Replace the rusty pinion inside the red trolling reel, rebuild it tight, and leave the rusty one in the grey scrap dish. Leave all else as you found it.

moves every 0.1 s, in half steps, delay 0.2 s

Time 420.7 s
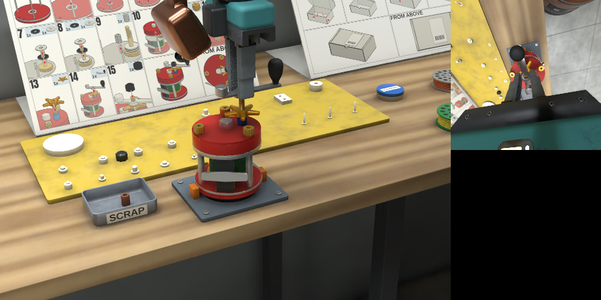C527 R502593472500600498542498409019

R503510499
R502512501
R502512501
R502510501
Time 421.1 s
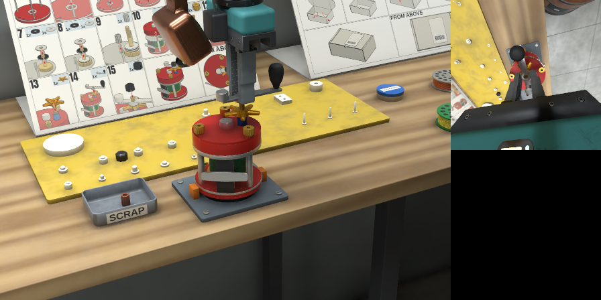C527 R502595472500600498542498409019

R503508499
R503506499
R503506499
hold
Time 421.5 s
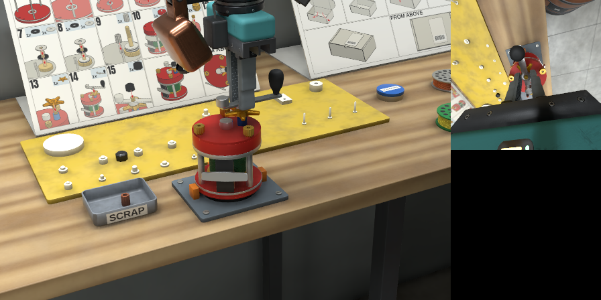C527 R502597472500600498542498409019

R502502501
hold
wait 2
R502500501502500501513
R502496501504500502500
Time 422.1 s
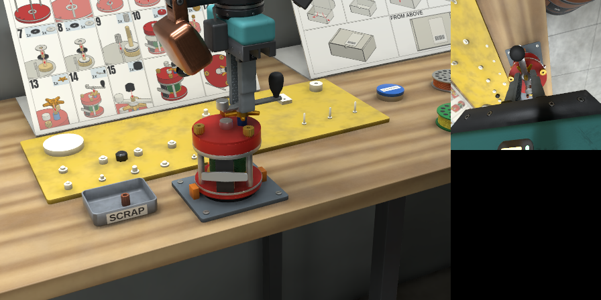C527 R502597472500600498542498409020

R502476501
R499450502
R479428512502500501500
R450420523502500501492
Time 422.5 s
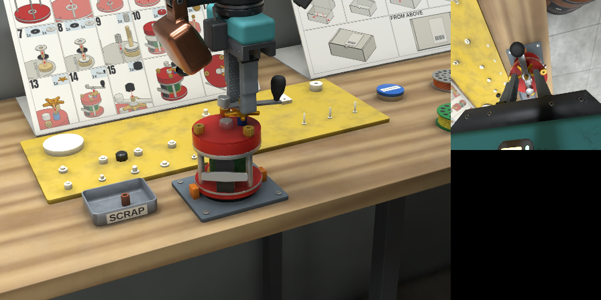C527 R502595472500600499542499409032

R411438540
R380462555
R357488566
R349508569
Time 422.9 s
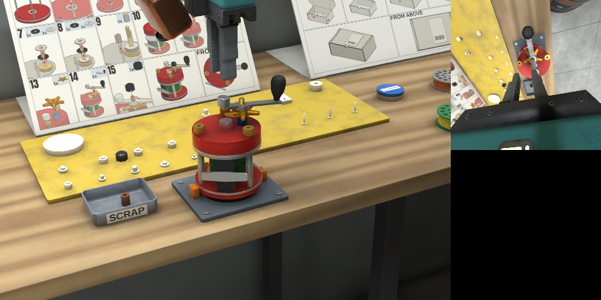C527 R491585477499600500542500409024

R354534567
R366564561
R390598552
R413626539
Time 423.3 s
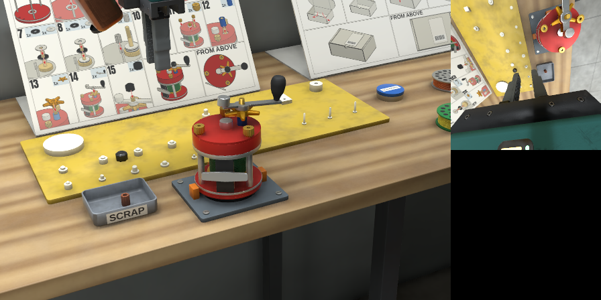C527 R466590488500600500542500409024

R444638527
R466638515
R485616509
R494588504
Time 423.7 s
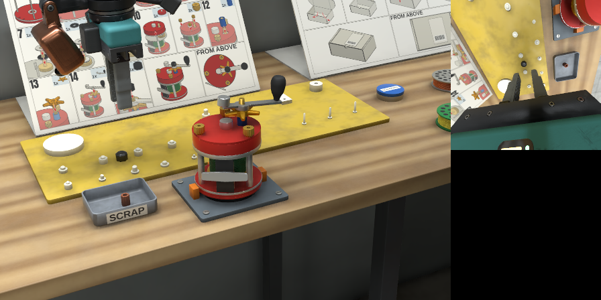C527 R457609493500600500542500409024

R500554500
hold
hold
hold
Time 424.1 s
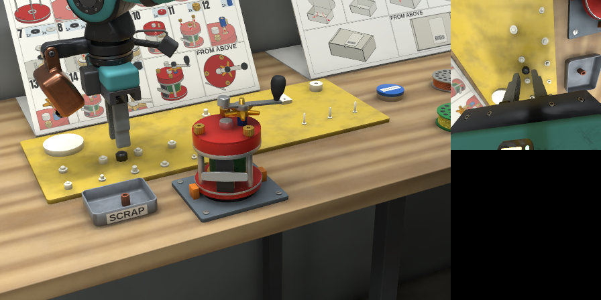C527 R456620493500600500542500409024

R502498501
hold
R502500501
R502510501
R502524501
R502530501
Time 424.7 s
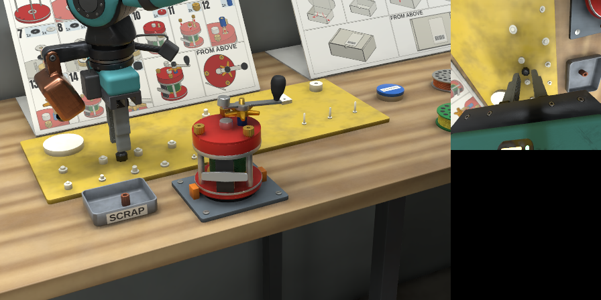C527 R456621493500600500542500409024

R502528501
hold
hold
R502500501500500500500
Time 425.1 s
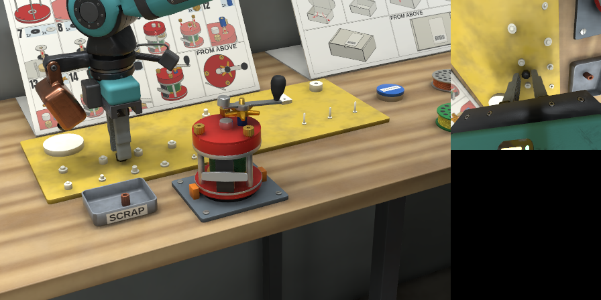C527 R456626493500600500542500409024

R502498501500500500489
hold
hold
hold
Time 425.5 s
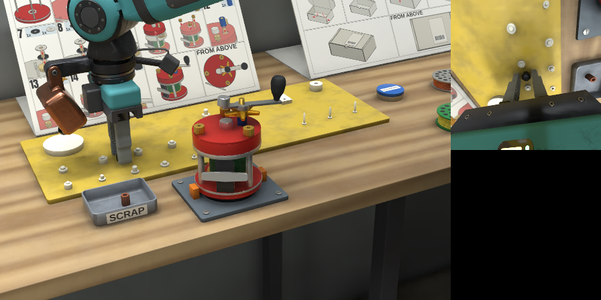C527 R455626493500600500542500409017

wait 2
R503474499
R503448497
R506410496500494500500
R511380494500486500500
R522356490500474500500
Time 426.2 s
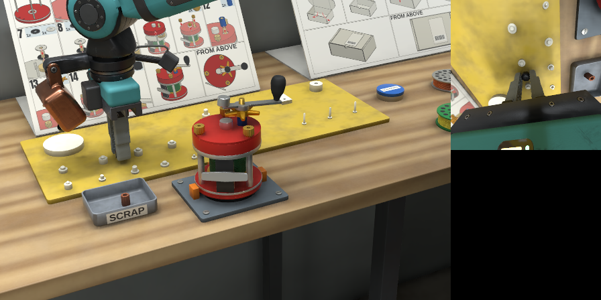C527 R456622493500600500542500409017

R537344485500466500500
R562346474500462500500
R585362463498460499500
R614392449498458499500
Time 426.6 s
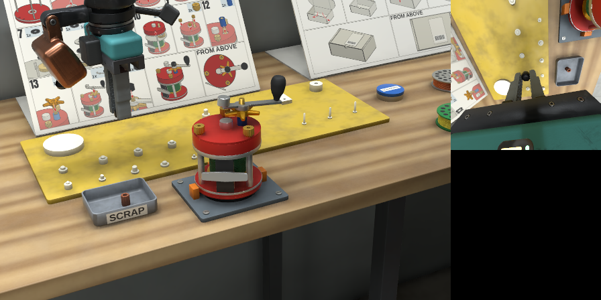C527 R459602492500600500554500416017

R636424440498458499500
R649456432500458500500
R655480430500458500500
R648502433500460500500
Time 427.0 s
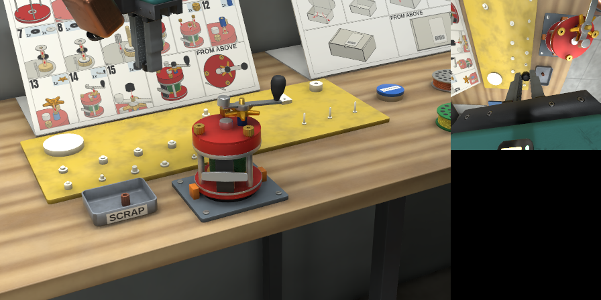C527 R478585483500600500573500432017

R632520442499464498500
R595536459499474498500
R556546476499482498500
R526538489
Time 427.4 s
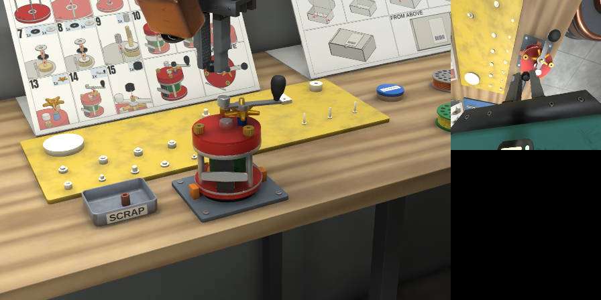C527 R499587473500600500585500447017

hold
hold
hold
hold
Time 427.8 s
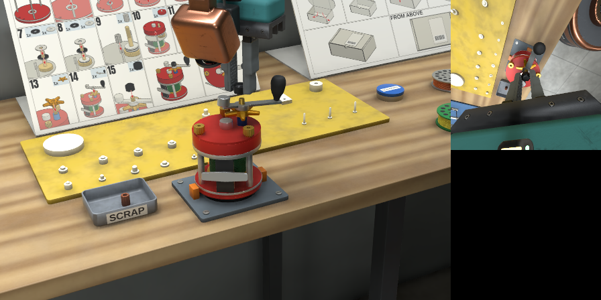C527 R502592472500600500587500451017

R503498501
R503502501
R503506501
R502508499
R502508499
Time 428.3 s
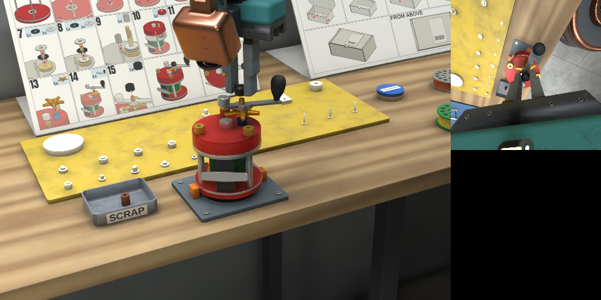C527 R502592472500600500587500451017

R502508499
R504506500
R504506500
R503506501
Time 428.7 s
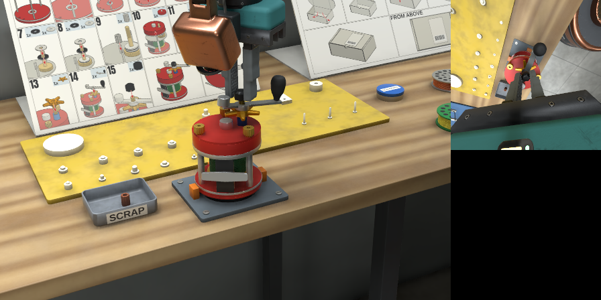C527 R502594472500600500587500451017

R503504501
hold
R502500499
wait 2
R502500499501546502500
R502500499501592502500
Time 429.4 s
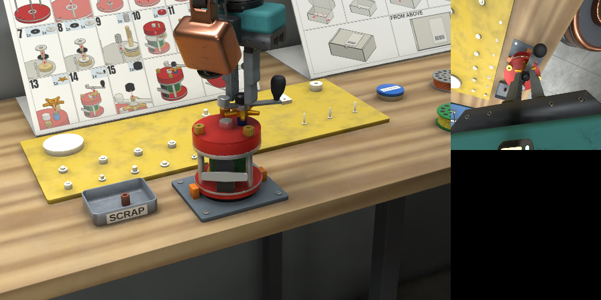C527 R502595472500600500587500451017

R503500501500632500500
R503500500500650500500
R503500500500656500500
R502500501502650501500
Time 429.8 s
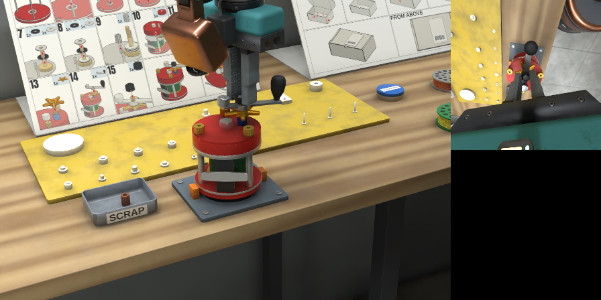C527 R502595472500600500557500418017

R502500501502612501500
R502500500500560500510
R502500500500484500507
R502498500500418500500
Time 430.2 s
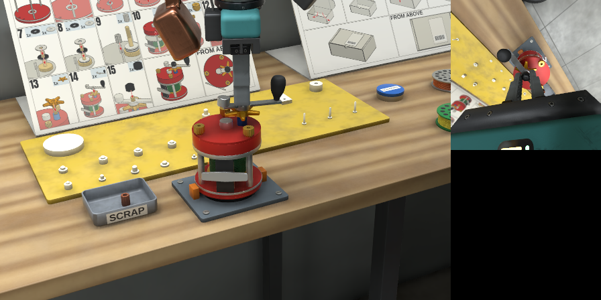C527 R502595472500600500489500401019

R502496500500374500500
R502496500500352500500
R502496500500346500500
R503496499500352500500
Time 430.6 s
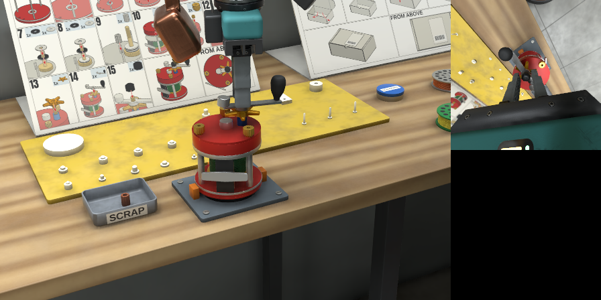C527 R502595472500600500536500407024

R503496499500390500500
R503496500500442500488
R503496500500518500500
R503498501500582500500
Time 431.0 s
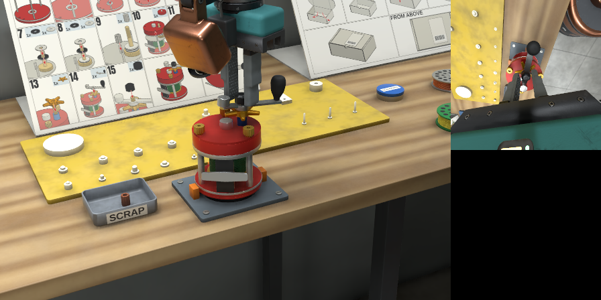C527 R502595472500600500583500445024

R503498501500628500500
R503498500500648500500
R503498500500654500500
R503498499500648500500
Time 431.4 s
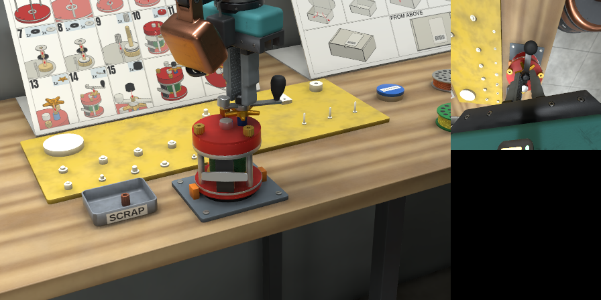C527 R502595472500600500548500412017

R502498501500610500500
R502498500500558500510
R502498500500482500507
R502498500500418500500
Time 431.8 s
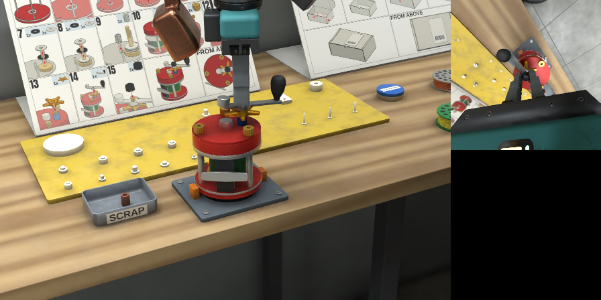C527 R502595472500600500485500401019

R502496500500374502500
R504496500500352502500
R504496501500346500500
R503498499500350500500
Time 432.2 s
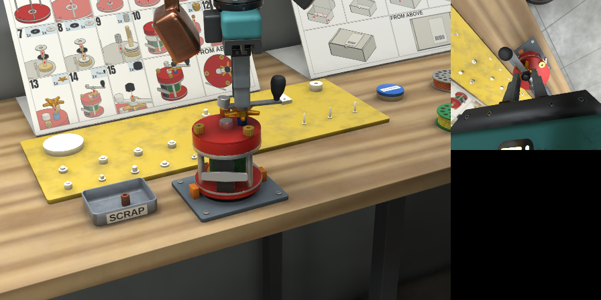C527 R502595472500600500526500403024

R503498499500390500500
R503498500500442500488
R503496500500518500500
R503498501500582500500
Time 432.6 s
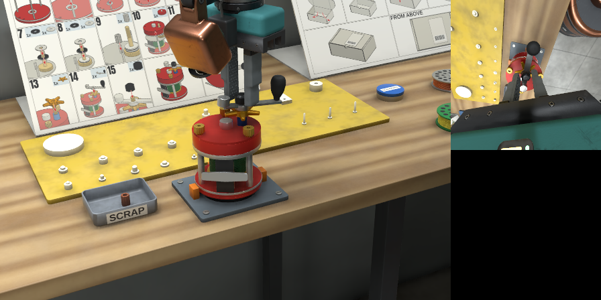C527 R502595472500600500585500447024

R503498501500628500500
R503498500500648500500
R503498500500654500500
R503498499500648500500
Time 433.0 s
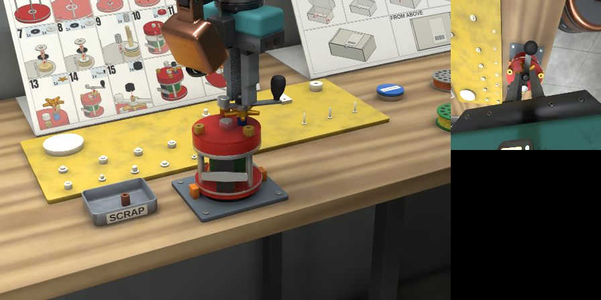C527 R502595472500600500548500412017

R502498501500610500500
R502498500500566500500
hold
hold
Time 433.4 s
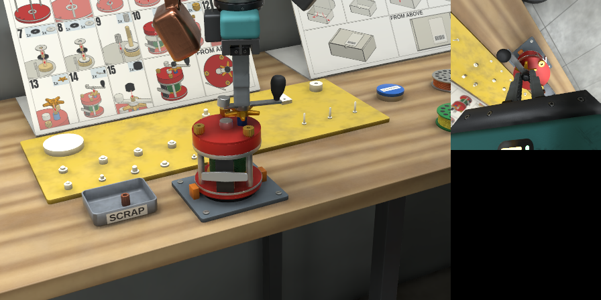C527 R502595472500600500488500401017

hold
hold
R502496500500454500510
R502496500500406500507
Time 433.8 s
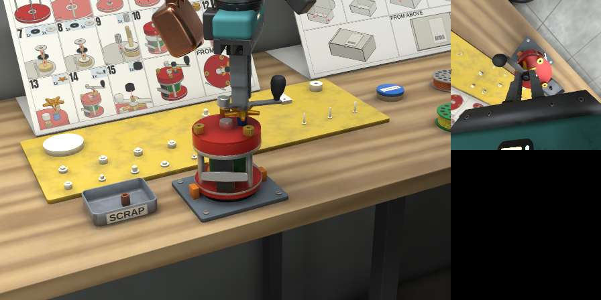C527 R502595472500600500481500402017

R502496500500366500500
R502498500500350500500
R504498501500346502500
R502498501499352502500
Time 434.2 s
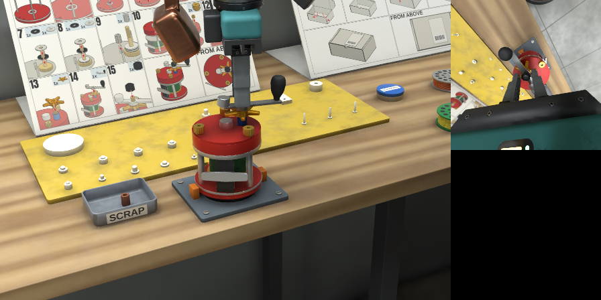C527 R502595472500600500526500403024

R503498499499390502500
R503496500500442500489
R503498500499518498500
R503498501500582500500
